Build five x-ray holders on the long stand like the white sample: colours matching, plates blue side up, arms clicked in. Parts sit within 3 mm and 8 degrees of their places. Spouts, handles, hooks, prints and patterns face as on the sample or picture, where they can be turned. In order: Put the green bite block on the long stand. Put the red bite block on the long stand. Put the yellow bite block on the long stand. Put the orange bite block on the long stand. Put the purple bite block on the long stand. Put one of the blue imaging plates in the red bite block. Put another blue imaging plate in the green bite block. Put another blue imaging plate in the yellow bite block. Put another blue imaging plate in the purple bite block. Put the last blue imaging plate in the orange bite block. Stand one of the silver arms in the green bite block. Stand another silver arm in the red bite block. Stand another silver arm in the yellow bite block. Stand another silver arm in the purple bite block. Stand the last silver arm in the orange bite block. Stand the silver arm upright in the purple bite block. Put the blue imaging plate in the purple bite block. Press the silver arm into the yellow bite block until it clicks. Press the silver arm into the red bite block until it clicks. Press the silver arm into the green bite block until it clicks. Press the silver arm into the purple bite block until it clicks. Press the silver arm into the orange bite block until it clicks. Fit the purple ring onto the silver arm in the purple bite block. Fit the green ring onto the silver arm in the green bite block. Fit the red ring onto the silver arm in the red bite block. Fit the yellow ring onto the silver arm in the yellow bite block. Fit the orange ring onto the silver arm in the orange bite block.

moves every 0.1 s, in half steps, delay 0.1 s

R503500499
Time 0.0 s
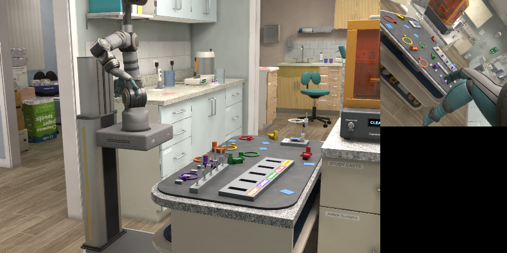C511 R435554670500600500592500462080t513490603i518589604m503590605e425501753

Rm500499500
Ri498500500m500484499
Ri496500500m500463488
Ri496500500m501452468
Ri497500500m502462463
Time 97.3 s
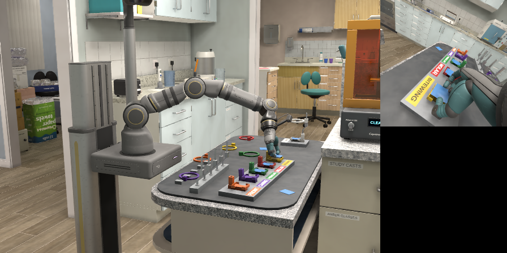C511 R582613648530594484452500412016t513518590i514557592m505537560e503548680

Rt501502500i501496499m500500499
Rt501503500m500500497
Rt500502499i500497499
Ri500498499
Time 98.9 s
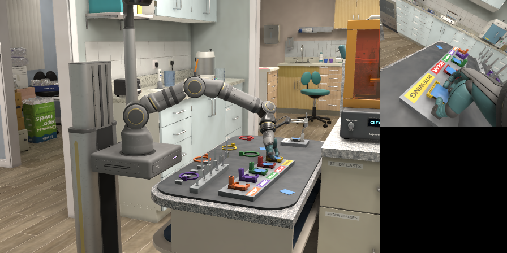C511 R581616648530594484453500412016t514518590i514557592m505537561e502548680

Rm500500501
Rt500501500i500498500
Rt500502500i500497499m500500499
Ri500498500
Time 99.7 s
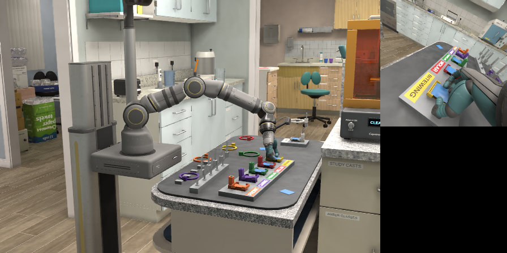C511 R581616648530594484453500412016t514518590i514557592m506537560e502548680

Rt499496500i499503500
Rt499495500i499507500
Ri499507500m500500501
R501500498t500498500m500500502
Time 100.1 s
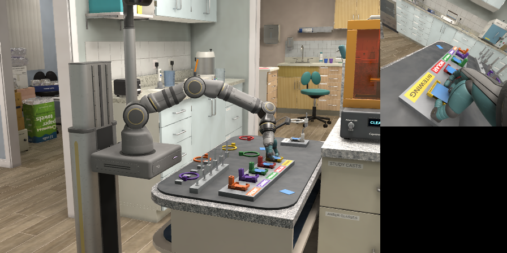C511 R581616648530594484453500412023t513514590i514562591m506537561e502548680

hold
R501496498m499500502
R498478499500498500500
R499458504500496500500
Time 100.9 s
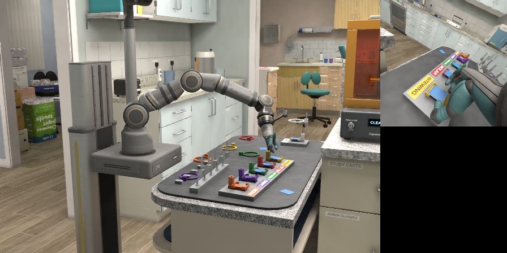C511 R581608653532594489468500405026t513512590i513566591m505537562e498539682

R498484552501454503500
R499494550501454503500
R497502549500452500500e471468512
R496506551500452500500e471470512
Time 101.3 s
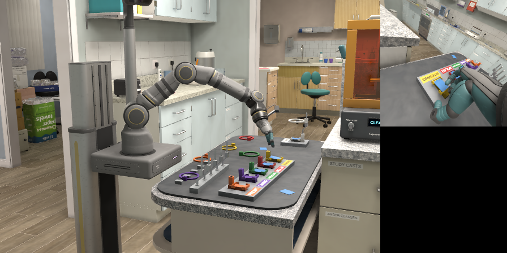C511 R581606663533595499497500400026t513512590i513566591m505537562e492531683

R496506551499452502500
R499506550501454503500
R499506550501454503500
R499506550501454503500
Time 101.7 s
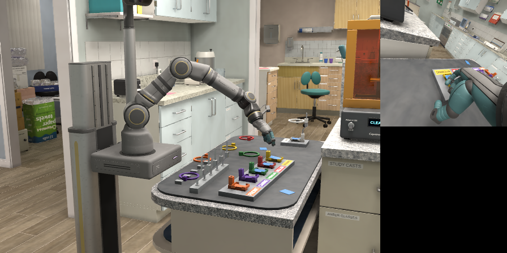C511 R580607672531595507523500403026t513512590i513566591m505537562e488528684

R499506550499454502500
R499504550500452500500
R499506550500452500500
R499506550499452502500
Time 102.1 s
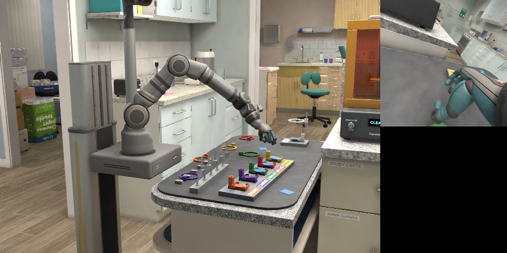C511 R580608682527595515551500414026t513512590i513566591m505537562e486525684

R500508552499454502500
R501508551499454502500
R501508551500454500500
R499510550500454500500
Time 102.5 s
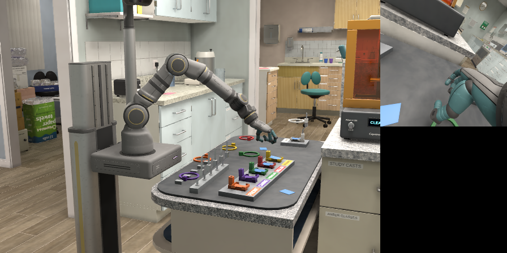C511 R580610693519596522576500435026t513512590i513566591m505537562e485524682

R499512550500454500500
R500512552499452502500
R500514552499452502500
R500514552499452502500
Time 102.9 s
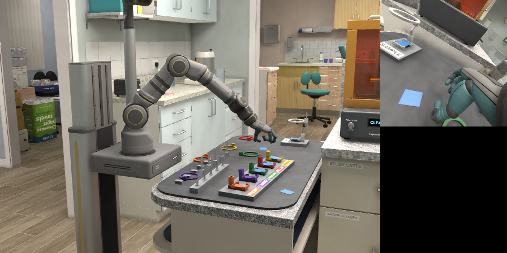C511 R580613703511596526592500460026t513512590i513566591m505537562e486525679

R499514550500454500500
R500514546500458500500
R501510538500464500500
R500506527500474500500
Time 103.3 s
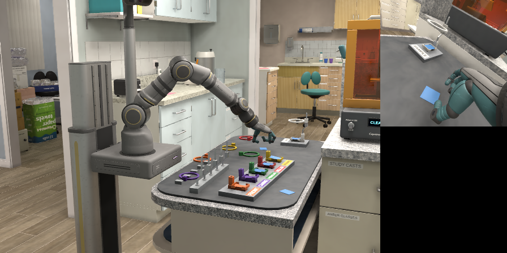C511 R579615712504596527599500486026t513512590i513566591m505537562e490529673

R500502515
R498500506502494501500e502502501
Re499500504
hold
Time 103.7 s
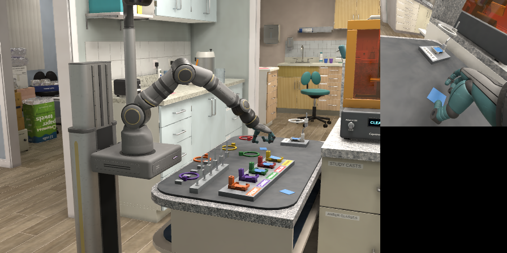C511 R579616714502596528600500493026t513512590i513566591m505537562e491530672

R501500498
hold
R501502498
R501514498
R501530498
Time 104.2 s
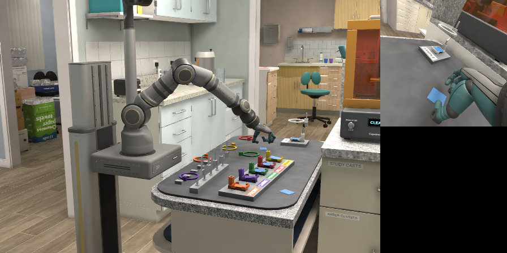C511 R579616714502596528600500493026t513512590i513566591m505537562e491531672

R501536498499500497500
R501532498
R501518498
hold
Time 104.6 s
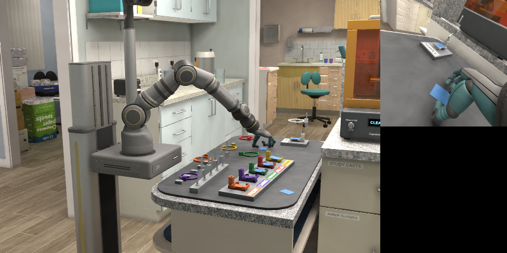C511 R580622714503596527600499493026t513512590i513566591m505537562e493533675

hold
hold
Rt500505500i501495500
hold
hold
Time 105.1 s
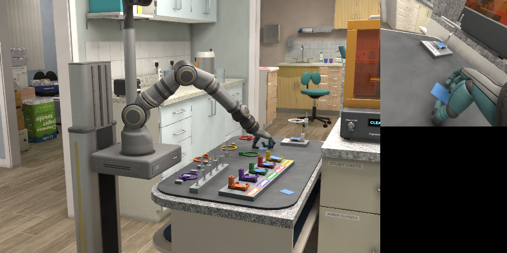C511 R579622713503596527600499493023t514514590i514563591m505537562e493533675

R501502498i500495500
hold
Rt500501500
hold
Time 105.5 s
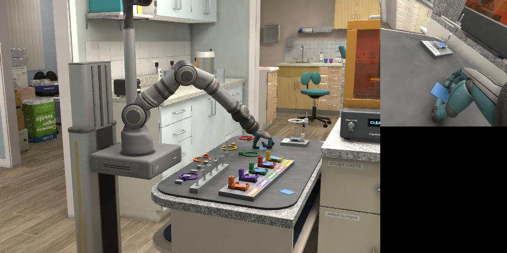C511 R579622713503596527600499493019t514516590i514558591m505537562e493533675

Rt500503500i501496499m501500497
Rt500504500
hold
Rt499504499i500497499m500500497
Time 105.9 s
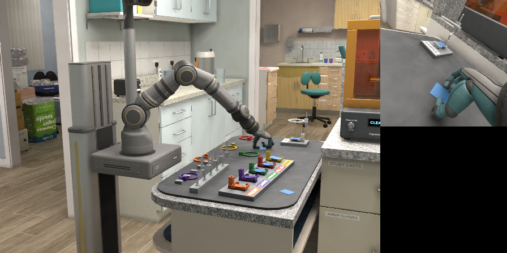C511 R579622713503596527600499493016t515518590i515556591m506537559e493533675

Ri500496499
Rm500500497
Rm500500497
R501496498t499501500i500498500
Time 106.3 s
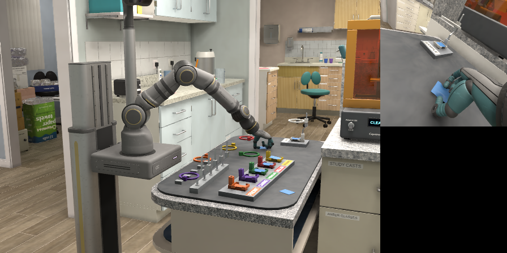C511 R579622713503596527600499493014t514520590i514556591m505537557e493533675

R501488498t499500500m500501500
R501482498i500499500m500500502
R501476498t500499500m500500503
R501480498m500500503
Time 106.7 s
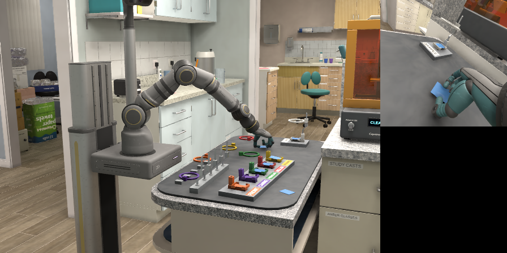C511 R580620713503596527600499493015t514519590i514556592m505537557e492532674

Rm500500503
hold
hold
R494492479502508501500i500499500m500500501
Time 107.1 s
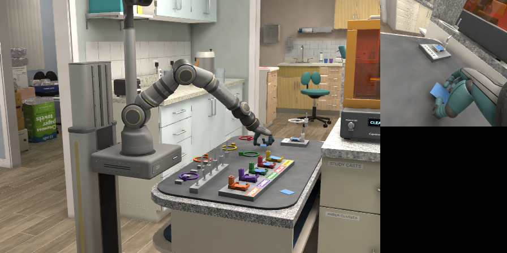C511 R580619713503596527600499493016t514518591i514556592m505537560e492531673

R488486458502518501500m500500501
R482482431500530500500
R477480413500540500500i500499499m500500501
R474478402500546500500
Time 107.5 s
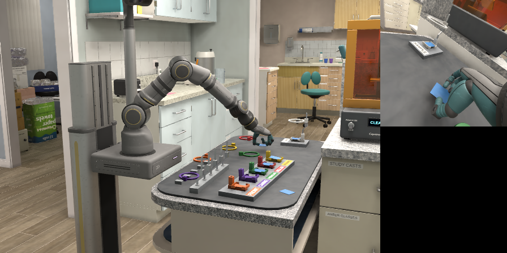C511 R577616703507596527597499477016t514518591i514557592m505537561e487526675

R472476397500548500500
R472478397499548502500e463470518
R472478395499548502500
R474476395500548500500
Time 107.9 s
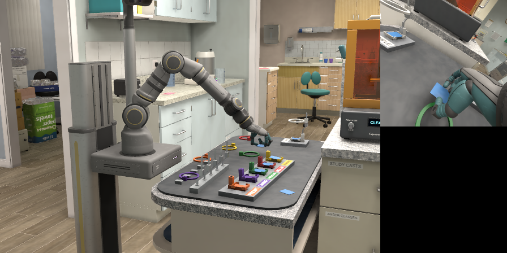C511 R572612685514596524586500449016t514518591i514557592m505537561e480520678

R472476395498546499500
R474476397498546499500
R474476397499546502500
R474478397499548502500m500500499
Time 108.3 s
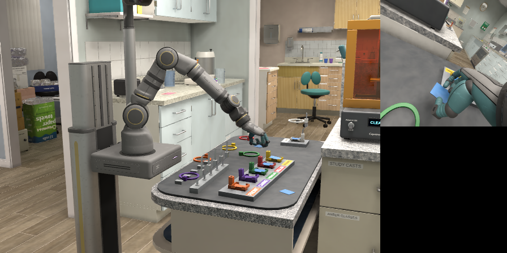C511 R568608666521596519568499426016t514518591i514557592m505537561e475517677

R474482397499548502500
R474486397500548500500
R474490397500548500500
R474494397500548500500
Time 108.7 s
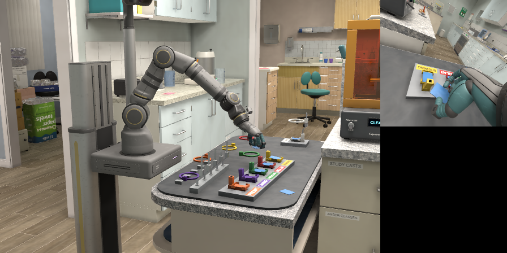C511 R564605649525596513546500411016t514518591i514557592m505537560e474517675

R476496398498546499500
R476496398498546499500e517510493
R476498398500546500500
R474500397500548500500
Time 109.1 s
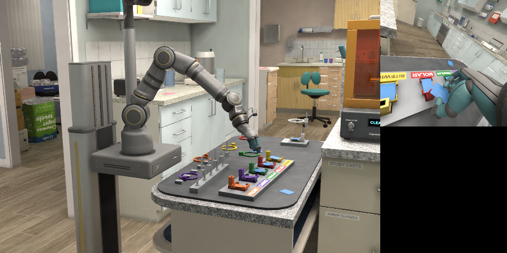C511 R559604628528596504514500401016t514518591i514557592m505537560e476518672

R474500397499548502500
R474502397499548502500
R476504398500548500500
R476506398498546499500
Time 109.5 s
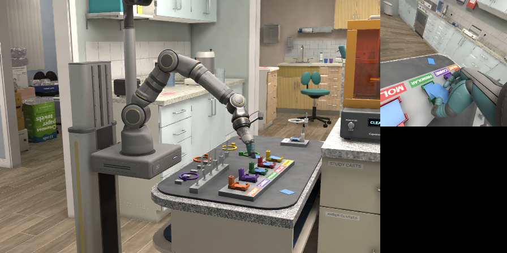C511 R555605612527596497488500401016t514518591i514557592m505537560e480521669

R475510400498546499500
R475514406500544500500e537542468
R480522418500538500500
R488532446500524500500
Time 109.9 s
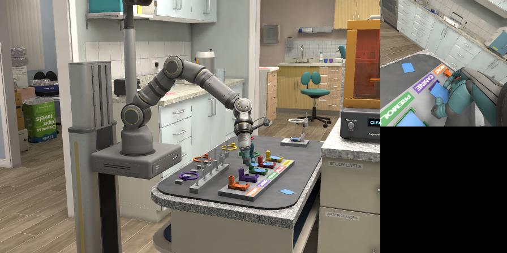C511 R550607592525596489458500409016t514518591i514557592m505537560e488529661

R494540473498512499500
R496532492
R499516497
R500502500500500500500
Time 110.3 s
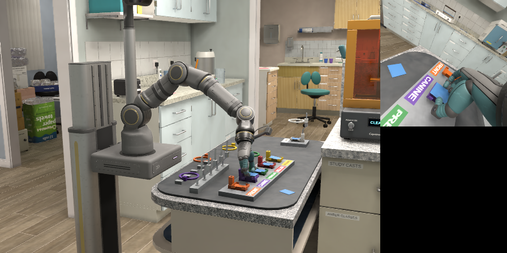C511 R549613589524596486453499412016t514518591i514557592m505537560e491533660

hold
R500500500
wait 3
R500500500
hold
hold
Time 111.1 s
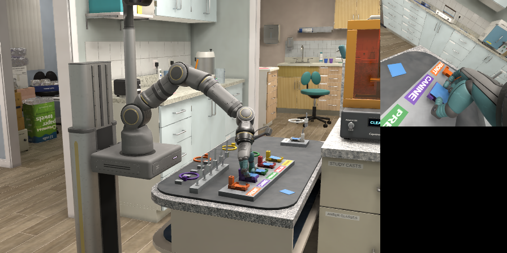C511 R549613589524596487453500412016t514518591i514557592m505537560e491533659

R498504499500498500500
R496508501500496500500
R494514500500496500500
R496514499
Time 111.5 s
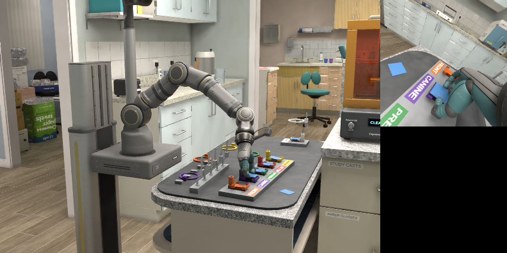C511 R549614589524596487454500411016t514518591i514557592m505537560e491533660

R499510497
hold
R500502500i501498499
hold
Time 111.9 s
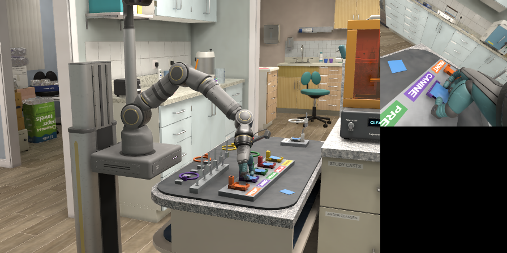C511 R548616589524596487455499411016t514518591i514557591m505537560e491533659

Ri500498499
hold
Ri500499500
Rt500499500i500501500
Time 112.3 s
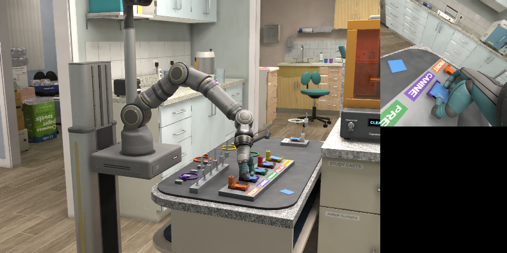C511 R548616589524596487455499411016t514518590i514556591m505537560e491533659

Rt500498500i500502500
Rt500497500i500503500
Rt500497500i500503500
Rt499494500i499508500m500500501
